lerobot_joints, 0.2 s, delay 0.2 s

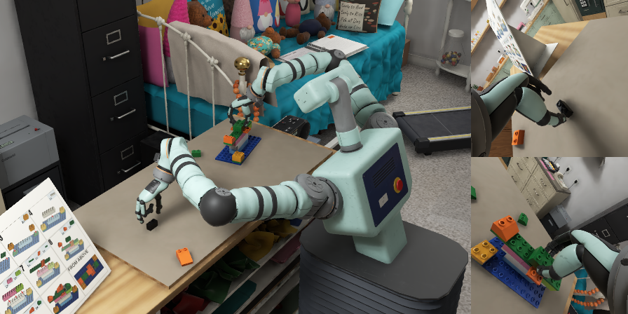R joints 135 57 -85 105 110 -87 92, 570 -35 113, 0 -2 -100, 97 25 -1, 27, tips 13 20 104, 20 59 105, 5 59 105. L joints 136 103 -107 111 122 -131 160, 502 479 58, 0 0 -100, -10 -100 0, 31, tips 13 -9 104, 13 -69 105, 5 -37 63. Torso joints 87. Base. Camera -521 1399 1092, 52 -67 -53, -79 -61 -1
{"right_j1.pos": 134.8, "right_j2.pos": 57.0, "right_j3.pos": -84.6, "right_j4.pos": 105.4, "right_j5.pos": 110.4, "right_j6.pos": -87.5, "right_j7.pos": 92.3, "right_grip.pos": 33, "right_thumb_x.pos": 12.9, "right_thumb_y.pos": 19.5, "right_thumb_z.pos": 104.1, "right_index_x.pos": 19.5, "right_index_y.pos": 58.9, "right_index_z.pos": 104.9, "right_middle_x.pos": 4.8, "right_middle_y.pos": 59.0, "right_middle_z.pos": 105.0, "left_j1.pos": 135.9, "left_j2.pos": 103.4, "left_j3.pos": -107.5, "left_j4.pos": 110.7, "left_j5.pos": 122.0, "left_j6.pos": -131.3, "left_j7.pos": 159.5, "left_grip.pos": 39, "left_thumb_x.pos": 13.1, "left_thumb_y.pos": -9.2, "left_thumb_z.pos": 104.3, "left_index_x.pos": 12.9, "left_index_y.pos": -69.0, "left_index_z.pos": 105.3, "left_middle_x.pos": 5.1, "left_middle_y.pos": -36.7, "left_middle_z.pos": 62.6, "t1.pos": 87.0, "forward.pos": 0.0, "left.pos": 0.0, "turn_left.pos": 0.0}

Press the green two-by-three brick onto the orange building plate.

{"right_j1.pos": 135.4, "right_j2.pos": 57.1, "right_j3.pos": -84.5, "right_j4.pos": 105.0, "right_j5.pos": 111.3, "right_j6.pos": -88.0, "right_j7.pos": 92.1, "right_grip.pos": 40, "right_thumb_x.pos": 12.7, "right_thumb_y.pos": 16.5, "right_thumb_z.pos": 104.3, "right_index_x.pos": 19.7, "right_index_y.pos": 61.8, "right_index_z.pos": 105.0, "right_middle_x.pos": 4.9, "right_middle_y.pos": 60.8, "right_middle_z.pos": 105.1, "left_j1.pos": 136.0, "left_j2.pos": 103.5, "left_j3.pos": -107.4, "left_j4.pos": 110.8, "left_j5.pos": 122.1, "left_j6.pos": -131.4, "left_j7.pos": 159.6, "left_grip.pos": 39, "left_thumb_x.pos": 13.2, "left_thumb_y.pos": -8.9, "left_thumb_z.pos": 104.3, "left_index_x.pos": 12.9, "left_index_y.pos": -69.2, "left_index_z.pos": 105.3, "left_middle_x.pos": 5.1, "left_middle_y.pos": -36.7, "left_middle_z.pos": 63.0, "t1.pos": 86.9, "forward.pos": 0.1, "left.pos": -0.2, "turn_left.pos": 0.0}
